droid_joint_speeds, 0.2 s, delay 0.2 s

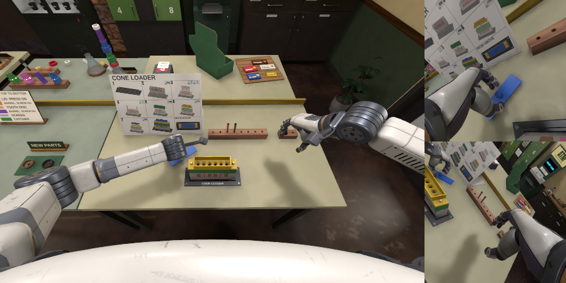R joints 35 73 -48 125 57 -55 26, 469 -268 215, 0 0 -100, 90 43 0, 59, tips 15 10 124, 24 84 126, 6 84 126, -10 40 66, -22 39 59. L joints 42 33 -76 97 12 -76 86, 535 137 32, 0 0 -100, -96 -28 0, 41, tips 15 -19 124, 23 -74 125, 6 -75 125, -10 -40 66, -21 -39 60. Torso joints 784. Base. Head 0 55. Camera 122 0 707, 57 0 -82, 0 -100 0

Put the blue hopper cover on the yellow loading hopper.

[0.00, 0.00, 0.00, 0.00, 0.00, 0.00, 0.00, 0.38, 0.000, 0.000, 0.000, 0.000, 0.000, 0.000, 0.000, 0.000, 0.000, 0.000, 0.000, 0.000, 0.000, 0.000, 0.000, 0.00, 0.00, 0.00, 0.00, 0.00, 0.00, 0.00, 0.60, 0.000, -0.013, 0.000, 0.000, 0.010, 0.000, 0.000, 0.010, 0.000, 0.000, 0.000, 0.000, 0.000, 0.000, 0.000, 0.000, 0.000, 0.000, 0.00, 0.00, 0.00]
